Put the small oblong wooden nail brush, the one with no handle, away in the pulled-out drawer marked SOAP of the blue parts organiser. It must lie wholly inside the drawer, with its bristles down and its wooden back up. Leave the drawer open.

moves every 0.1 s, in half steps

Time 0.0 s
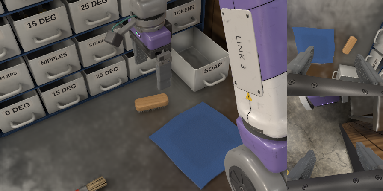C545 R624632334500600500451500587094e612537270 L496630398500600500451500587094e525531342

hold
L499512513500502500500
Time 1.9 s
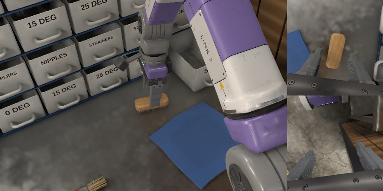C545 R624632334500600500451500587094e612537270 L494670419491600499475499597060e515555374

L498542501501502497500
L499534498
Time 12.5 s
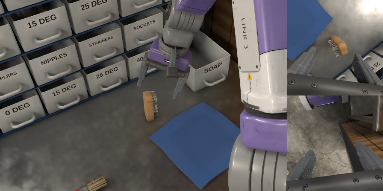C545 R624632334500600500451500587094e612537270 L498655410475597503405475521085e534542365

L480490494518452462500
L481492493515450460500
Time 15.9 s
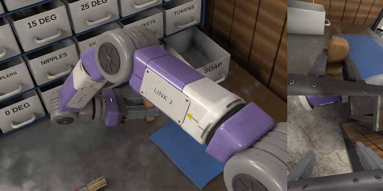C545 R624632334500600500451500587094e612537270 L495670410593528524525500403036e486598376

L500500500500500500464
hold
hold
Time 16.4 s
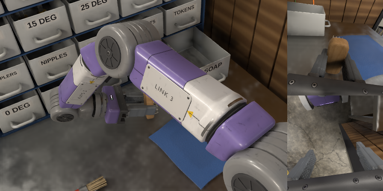C545 R624632334500600500451500587094e612537270 L495667411591532525525505403035e487595376

L518438517521508536500
L526438526527512547500
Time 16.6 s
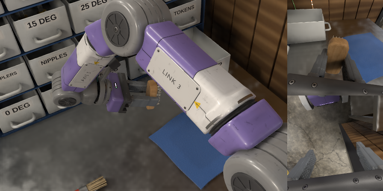C545 R624632334500600500451500587094e612537270 L497660413586544526520517404035e491583377

L530446533528516551500
L533458536526518552500
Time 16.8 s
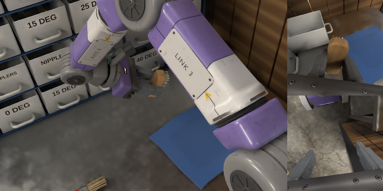C545 R624632334500600500451500587094e612537270 L501654417578557526510530405035e499570376

L534468538525520553500
L533472541522522553500
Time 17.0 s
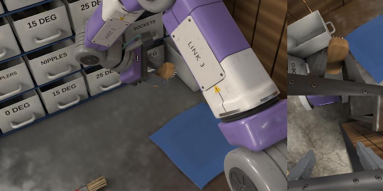C545 R624632334500600500451500587094e612537270 L505651421567569526495540408035e506560373

L533478541520524554500
L534482542519524552500
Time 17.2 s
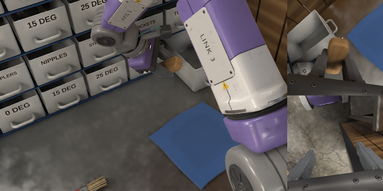C545 R624632334500600500451500587094e612537270 L509649425554580527478544413035e513553371

L534486542516526551500
L534490545513530553500
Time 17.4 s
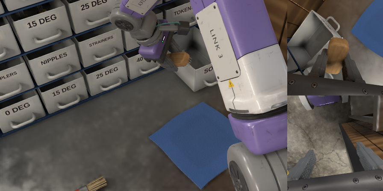C545 R624632334500600500451500587094e612537270 L512648430541587526460543419035e518548368

L535492547510530553500
L536494548507530552500
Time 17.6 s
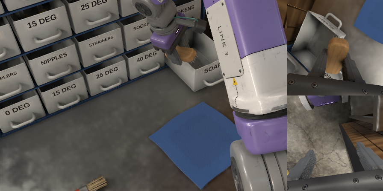C545 R624632334500600500451500587094e612537270 L516647435526593526443536426035e523545366

L538498552505532552500
L541502552502532551500
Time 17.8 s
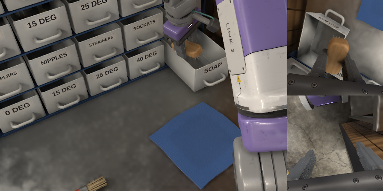C545 R624632334500600500451500587094e612537270 L521647441510596525429525435035e528545367

L542508554500530548500
L541512552499528543500
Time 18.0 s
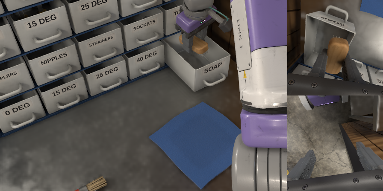C545 R624632334500600500451500587094e612537270 L526648447496597525419511443035e535547371

L535516544497522533500
L529518534498514523500
